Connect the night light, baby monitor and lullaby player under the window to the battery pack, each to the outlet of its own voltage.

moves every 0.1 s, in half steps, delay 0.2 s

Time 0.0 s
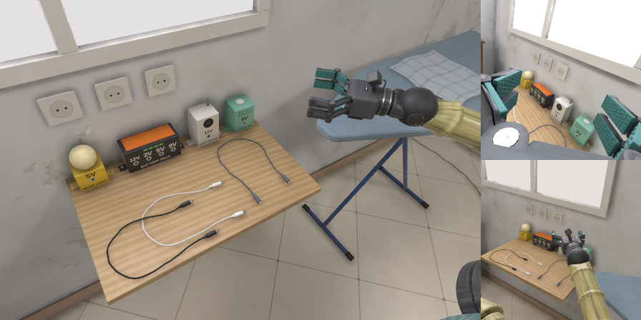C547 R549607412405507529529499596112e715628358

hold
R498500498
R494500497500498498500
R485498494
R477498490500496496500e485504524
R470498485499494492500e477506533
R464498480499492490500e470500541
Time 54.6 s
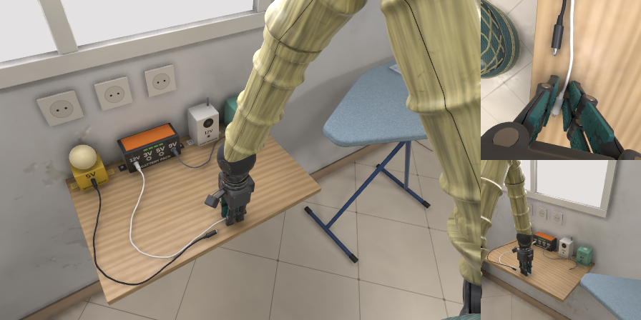C547 R505682373500600500457500590018e536511346

hold
R500490502502496500500
R498466504502488500500
R497444510500476500500
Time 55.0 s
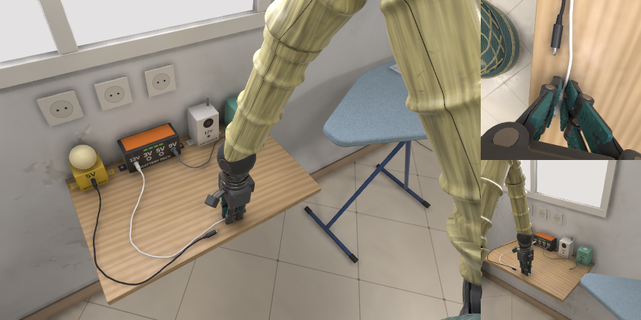C547 R505682373500600500457500590010e537511346

R498434518500460498500
R496442535500450498500
R494456551500448500500e563488541
R493470561500448500500e561502558
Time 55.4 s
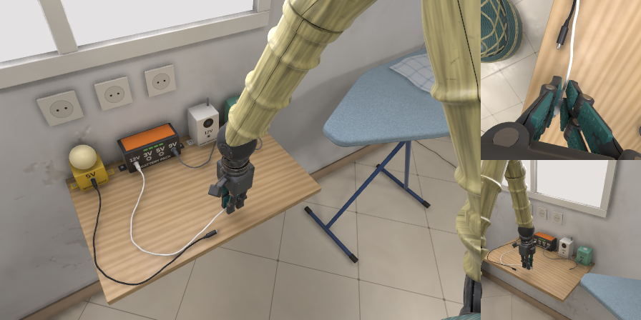C547 R505671376500600501437499578010e544505344

R494480569500446500500
R494490569500448498500
R494494569500448498500
R494498569502448500500
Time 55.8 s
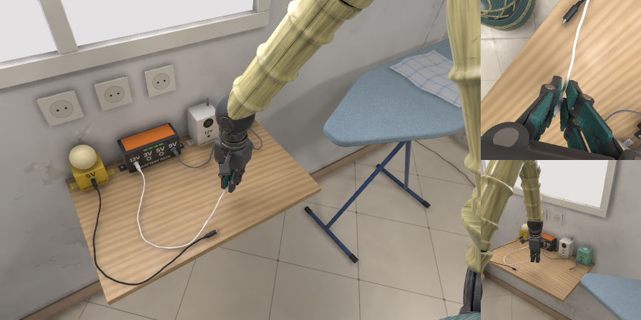C547 R503665388500600500414500552010e557504355

R494500571502446500500
R494504571500446500500e544538570
R490506570500448500500e544544570
R487510568500448500500
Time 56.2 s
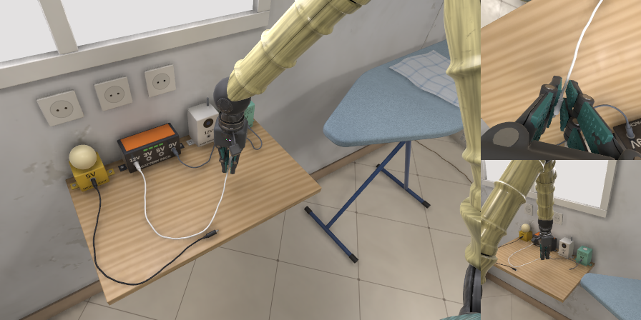C547 R502664405501600500400501509010e566511369

R487518564500448500500
R483524560502450500500
R480532555502452502500
R483532542500460502500
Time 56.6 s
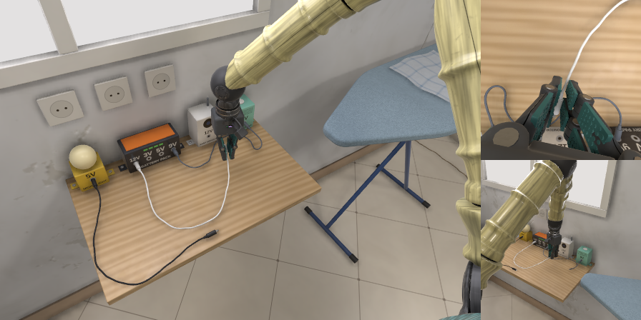C547 R499668420501600500405501470010e574521383

R485528530500476500500e500542532
R490518517502490500500
R493508507
hold
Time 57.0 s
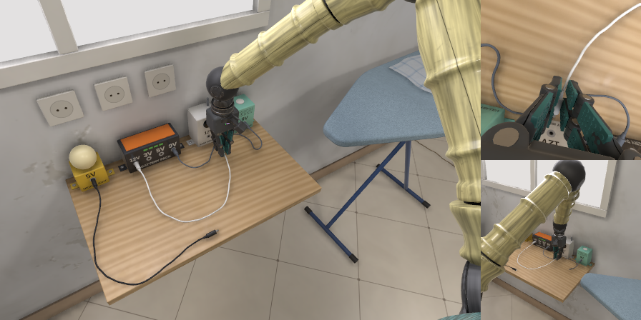C547 R496674429501600500415501448010e575532393

R502498498500500500500
hold
R494500505
R486500516
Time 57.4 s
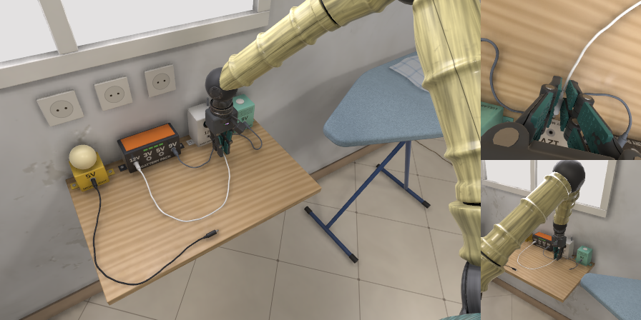C547 R495675429500600501415501447010e574533393

R482502522
R482502522
R484500518
R489498511
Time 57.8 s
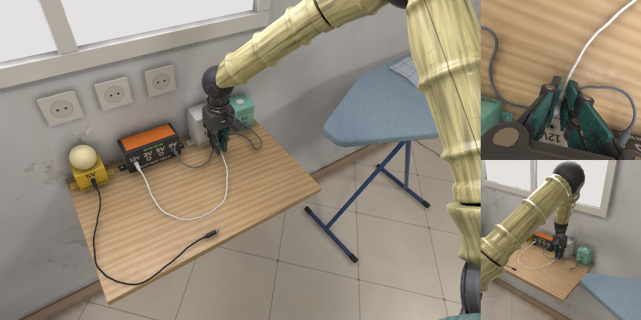C547 R493675433501600500415501447010e572535394

R491498509
R493498509
R493498511
R493498511
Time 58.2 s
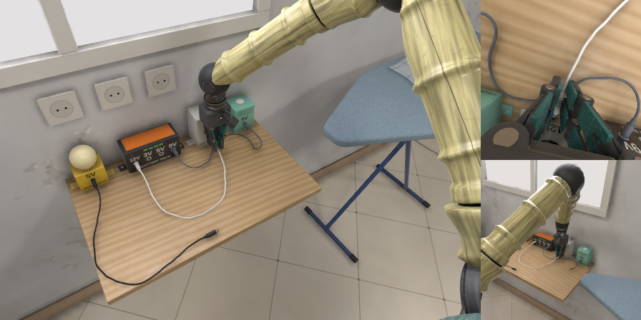C547 R490675436500600500415501447010e571537395

R491498513
R492498515502500502500
R492498515
hold
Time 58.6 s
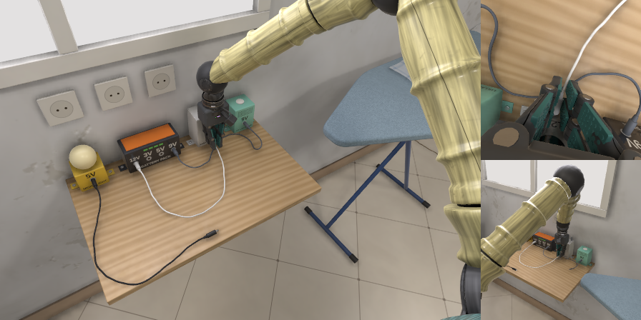C547 R489675437501600499415501447010e570539396

hold
R500498502
R502498496
R504498496
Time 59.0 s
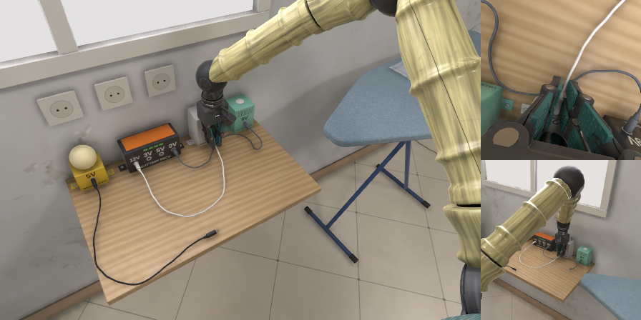C547 R489675438501600500415500447010e570539396

hold
hold
R502498496500500500518
hold
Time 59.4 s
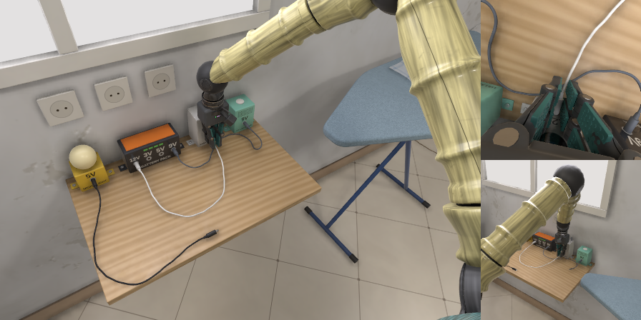C547 R489675438500600501415500447010e570538396

hold
hold
R502486496e510496501
R503462492
